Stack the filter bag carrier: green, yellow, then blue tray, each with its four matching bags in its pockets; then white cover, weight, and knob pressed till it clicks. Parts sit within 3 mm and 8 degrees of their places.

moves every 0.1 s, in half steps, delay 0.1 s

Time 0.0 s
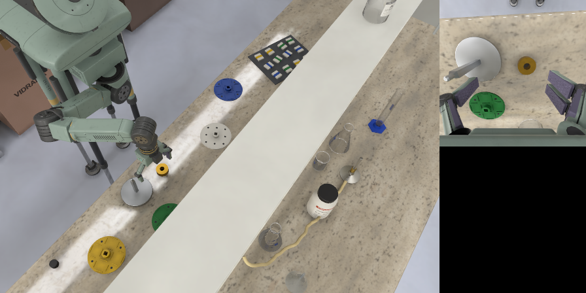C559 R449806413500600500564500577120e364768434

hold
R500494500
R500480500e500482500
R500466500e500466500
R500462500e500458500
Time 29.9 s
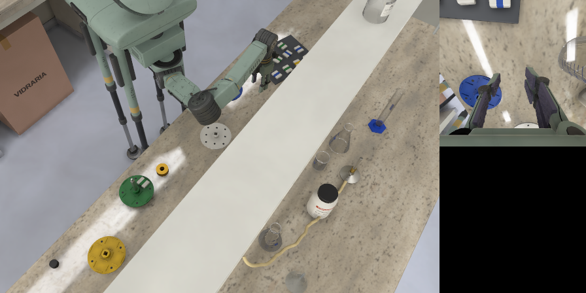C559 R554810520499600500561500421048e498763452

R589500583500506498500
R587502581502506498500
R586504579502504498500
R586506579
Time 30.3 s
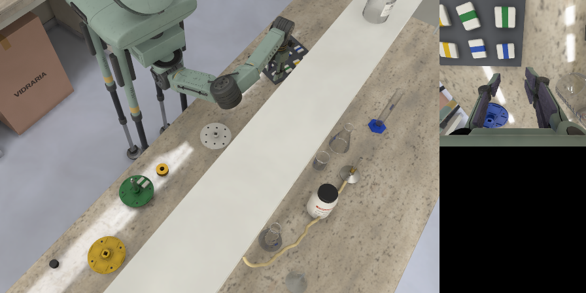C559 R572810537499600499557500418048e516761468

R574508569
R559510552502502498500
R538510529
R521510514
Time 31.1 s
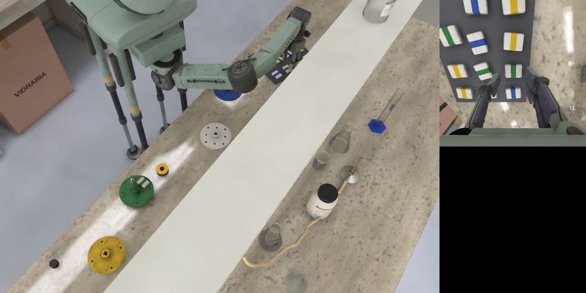C559 R589813554500600500556500417048e531764487

hold
R502516500
R504532499498498500500
R504540497
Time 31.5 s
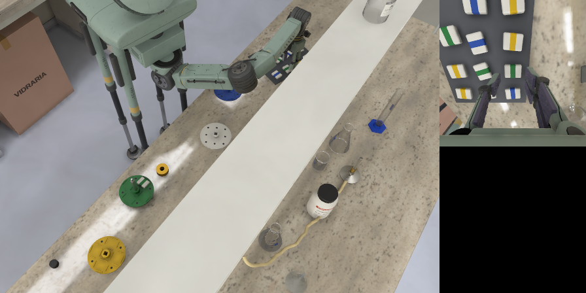C559 R589814554500600500556500417048e531764486

R502534500
R500522500
R500514500502500500485
R500506498
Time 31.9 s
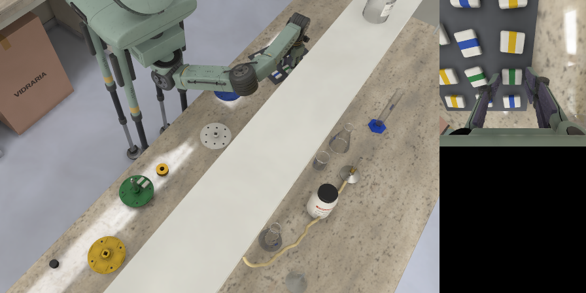C559 R590821554500600499557500418048e532767486

R500504500
R500502500
hold
R500502500
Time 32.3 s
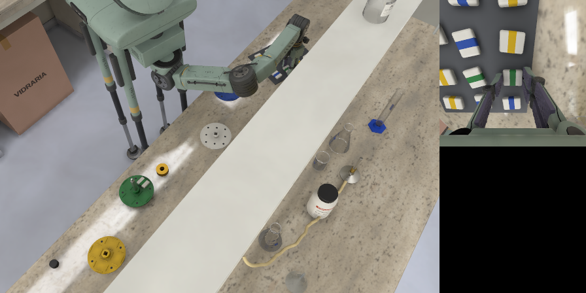C559 R590822554500600500557500418037e532768485

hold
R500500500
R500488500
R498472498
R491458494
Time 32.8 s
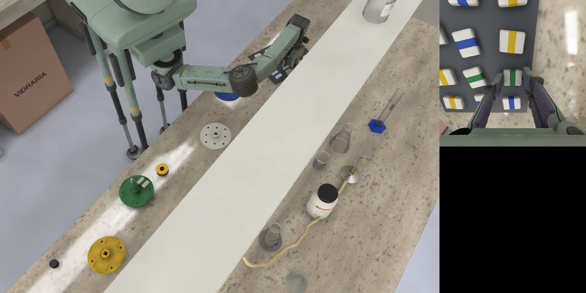C559 R590821554500600500557500418035e531767485

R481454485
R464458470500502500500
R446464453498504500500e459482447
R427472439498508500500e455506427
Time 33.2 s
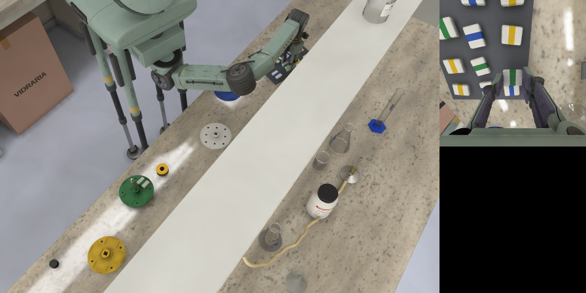C559 R586812551500600500556500417037e528763482

R415480431500512502500e445514417
R410488426500516502500e431506416
R408492422500518502500
R408496424498520502500
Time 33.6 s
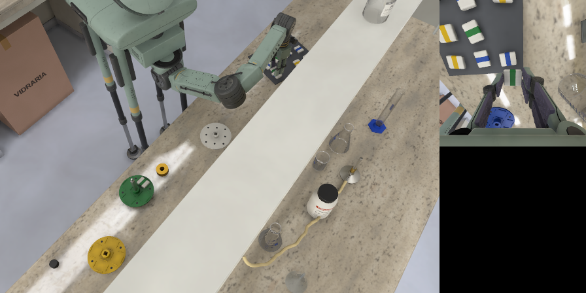C559 R570808537501600500550500413035e516763466

R410500426500522502500
R408502424500522502500
R406500422500522502500
R408500426501522504500
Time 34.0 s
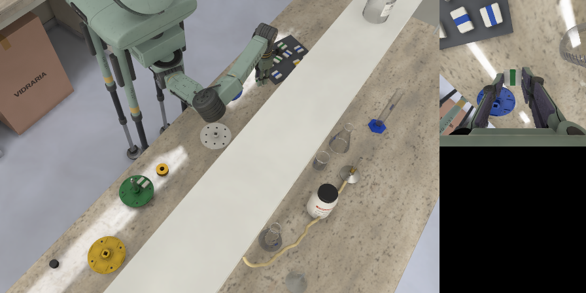C559 R551807522501600500536499407035e496763451

R408500422500524502500
R408500422498522502500e374510461
R406500422498522502500
R408500426500522502500
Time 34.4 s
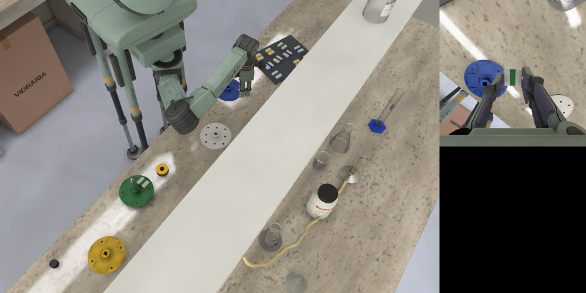C559 R532807506501600500522500402035e472765441

R410502426500522502500
R408502422500524502500e354522502
R408500422500522502500e338502525
R408498422500522502500e334492546
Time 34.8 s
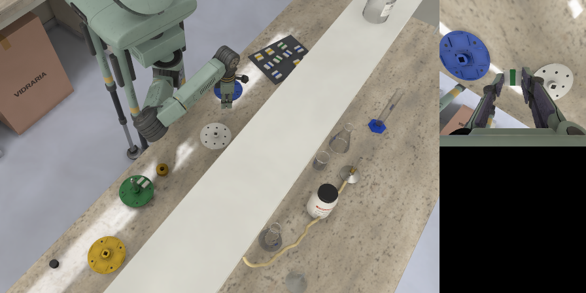C559 R514807491501600500506500400035e445771437

R408500424500522502500e345498560
R408500424498522502500e353498573
R406500424498522502500e364496587
R408498424500522502500e379496592
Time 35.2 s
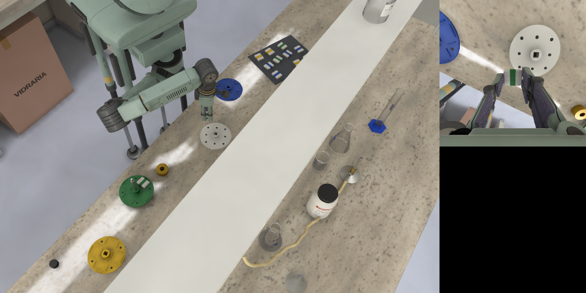C559 R495807475501600500491500400035e412771449

R408500422500522502500e395496598
R410500424498522500500e413488600
R408500424498522500500e427492596
R408498424498522500500e444488588
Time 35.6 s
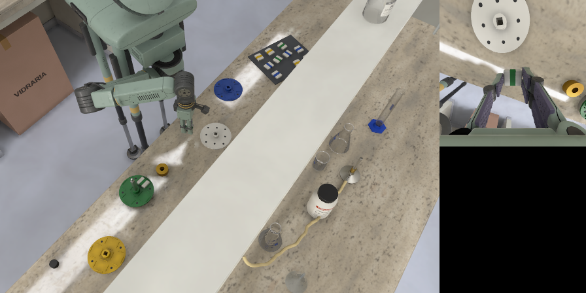C559 R476807460501600500475500403035e389770468

R408500424500522502500e457490575
R408500422498524502500e469498559
R410500424498522500500e475514539
R410500424498522500500e483500538
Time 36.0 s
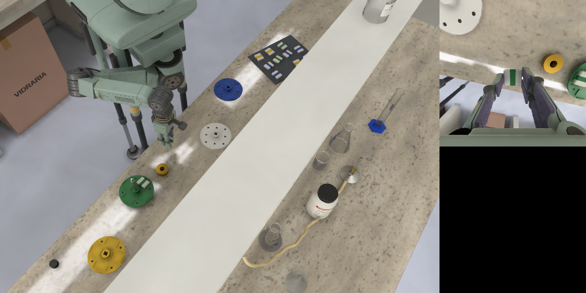C559 R457807444500600500460501408035e379769484

R409500420498522500500e491482536
R414500421498520502500e498486519
R415502417498516502500
R421508409498512502500
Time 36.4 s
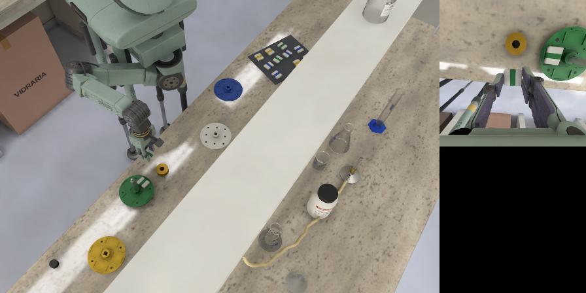C559 R439807429501600500447501415035e377769491

R433512407498510500500
R453514415
R472514428
R489510451498500502500
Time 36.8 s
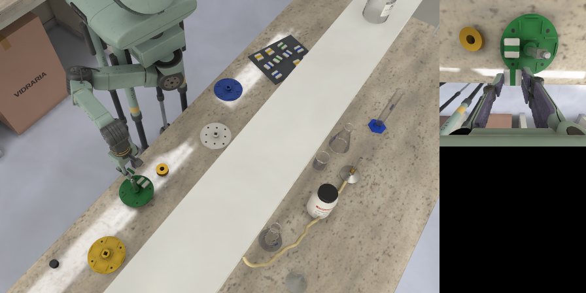C559 R425809411501600500441501419035e378771485

R496506470
R501502485
R500502492
hold
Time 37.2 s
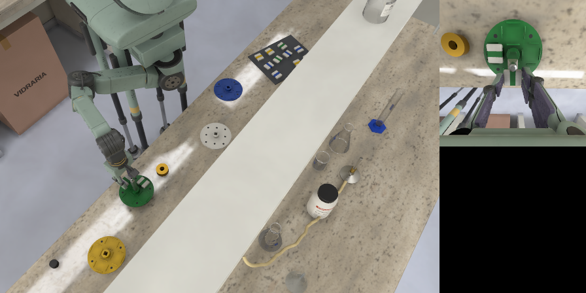C559 R423810404500600500441500419035e380772481

hold
hold
R502516500
R502530502
R500534502
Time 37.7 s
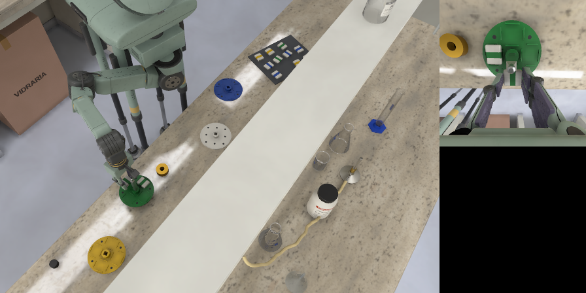C559 R423812404500600500441500419035e380772480

R500528500
R500520500
R500512500500500500513
hold
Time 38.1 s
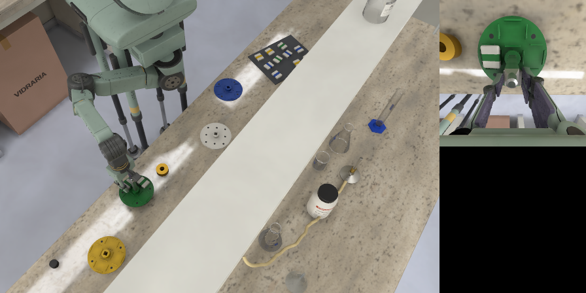C559 R423818404500600500441500419035e379775481

hold
hold
hold
hold
